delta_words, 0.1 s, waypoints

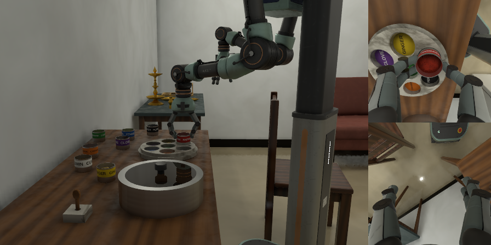R 202 139 1678, 0 100 0, -63 0 -78, 126, tips 0 -75 146, 12 74 147, -12 74 147. L -4 308 1217, 0 100 1, 100 0 -7, 45, tips 0 32 145, 12 -31 147, -12 -31 147. Base. Camera 373, 0 21 98, 100 1 0

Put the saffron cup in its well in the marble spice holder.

R right 0 L down 4 tipaway 0 close 14t500485496i500513497m500514497 B500500500
